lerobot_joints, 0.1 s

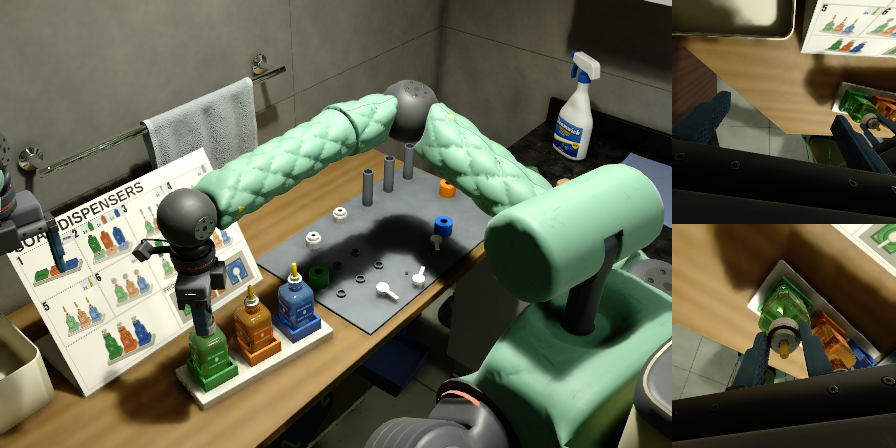R joints 108 -2 -87 98 -72 89 -133, 530 320 971, 0 0 -100, 81 -58 0, 33. L joints 137 76 -106 105 -71 115 -148, 598 557 1137, 0 0 -100, 0 -100 0, 110. Torso joints 461. Camera -268 643 1776, 64 -48 -59, -60 -80 -1
{"right_j1.pos": 107.8, "right_j2.pos": -2.3, "right_j3.pos": -86.9, "right_j4.pos": 98.4, "right_j5.pos": -72.5, "right_j6.pos": 89.4, "right_j7.pos": -133.3, "right_grip.pos": 30, "left_j1.pos": 137.3, "left_j2.pos": 75.6, "left_j3.pos": -106.2, "left_j4.pos": 105.0, "left_j5.pos": -70.8, "left_j6.pos": 115.4, "left_j7.pos": -147.9, "left_grip.pos": 100, "t1.pos": 460.6}

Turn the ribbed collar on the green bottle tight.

{"right_j1.pos": 108.1, "right_j2.pos": -2.3, "right_j3.pos": -87.2, "right_j4.pos": 98.3, "right_j5.pos": -72.2, "right_j6.pos": 89.1, "right_j7.pos": -129.5, "right_grip.pos": 26, "left_j1.pos": 137.3, "left_j2.pos": 75.6, "left_j3.pos": -106.2, "left_j4.pos": 105.0, "left_j5.pos": -70.8, "left_j6.pos": 115.4, "left_j7.pos": -147.9, "left_grip.pos": 100, "t1.pos": 460.5}
